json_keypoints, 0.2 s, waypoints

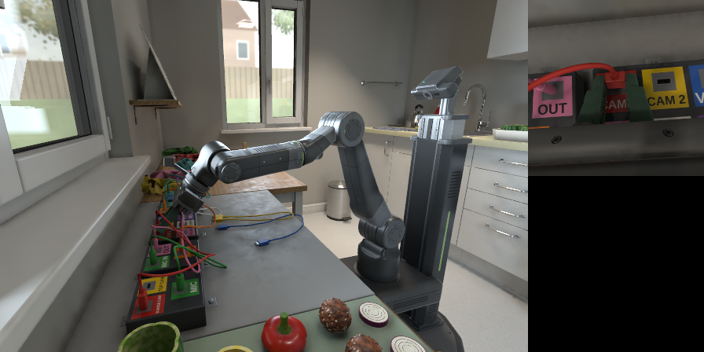R 794 53 820, 67 0 -74, -1 -100 0, 19. Base. Camera 712 714 1103, -27 -93 -25, -96 28 -2
{"arm": {"points": [713.7, 52.9, 908.6, 794.5, 72.1, 819.9, 794.4, 33.1, 819.9]}, "base": [0.0, 0.0, 0.000]}

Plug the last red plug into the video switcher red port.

{"arm": {"points": [713.8, 52.8, 900.5, 793.9, 62.4, 811.2, 793.8, 42.4, 811.1]}, "base": [-0.1, 0.0, 0.000]}
